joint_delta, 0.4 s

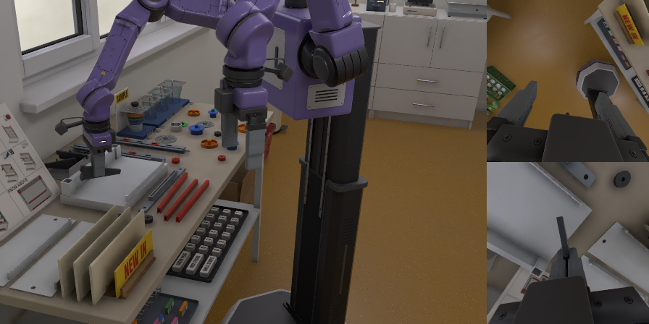R joints 107 11 37 79 103 59 27, 557 -123 885, 3 -6 -100, -12 99 -6, 7. L joints 164 -5 -37 114 35 -67 -26, 392 437 1145, 0 0 -100, 0 -100 0, 94. Torso joints 824. Base. Camera 759 1236 1521, -38 -83 -41, -91 41 3

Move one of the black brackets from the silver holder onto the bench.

R445419489440562452887493 L499500500500500500500500 B500500500
